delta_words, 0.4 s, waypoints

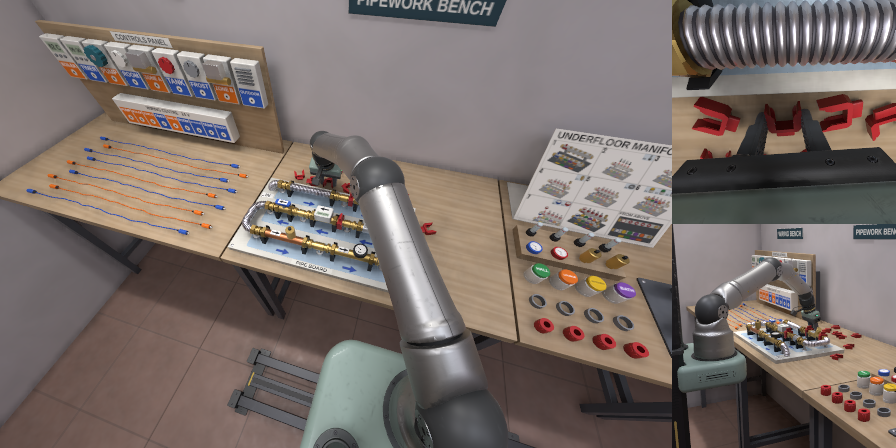R -28 692 709, 6 97 25, -97 0 23, 38. Base. Camera 708, 0 81 59, 100 0 0

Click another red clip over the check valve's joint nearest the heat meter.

R right 16 up 32 near 2 cw 10 close 38 B500500500
